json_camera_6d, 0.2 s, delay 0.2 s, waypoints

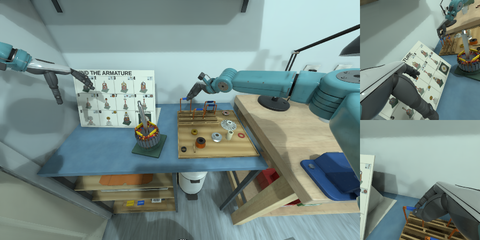R 44 -117 626, -64 55 53, 5 -66 75, 0, tips 15 38 124, 17 53 125, 7 44 65. L -402 -103 466, 15 75 65, -57 60 -56, 96, tips 15 12 123, 21 -106 124, 4 -106 125. Base. Head -12 42. Camera 1303, 0 -74 -67
{"right": {"position": [0.044, -0.117, 0.626], "rotation": [-0.765, -0.507, -0.398, 0.049, -0.661, 0.749], "gripper": 0.000, "thumb": [0.015, 0.038, 0.124], "index": [0.017, 0.053, 0.125], "middle": [0.007, 0.044, 0.065]}, "left": {"position": [-0.402, -0.103, 0.466], "rotation": [0.807, 0.284, -0.517, -0.571, 0.599, -0.562], "gripper": 0.096, "thumb": [0.015, 0.012, 0.123], "index": [0.021, -0.106, 0.124], "middle": [0.004, -0.106, 0.125]}, "base": [0.000, 0.000, 0.000], "head": [-0.209, 0.734]}

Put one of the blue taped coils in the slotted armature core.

{"right": {"position": [0.037, -0.119, 0.604], "rotation": [-0.766, -0.514, -0.386, 0.065, -0.660, 0.748], "gripper": 0.000, "thumb": [0.016, 0.046, 0.121], "index": [0.018, 0.045, 0.122], "middle": [0.007, 0.045, 0.063]}, "left": {"position": [-0.402, -0.103, 0.466], "rotation": [0.807, 0.284, -0.517, -0.571, 0.599, -0.562], "gripper": 0.096, "thumb": [0.015, 0.012, 0.123], "index": [0.021, -0.106, 0.124], "middle": [0.004, -0.106, 0.125]}, "base": [0.000, 0.000, 0.000], "head": [-0.209, 0.734]}
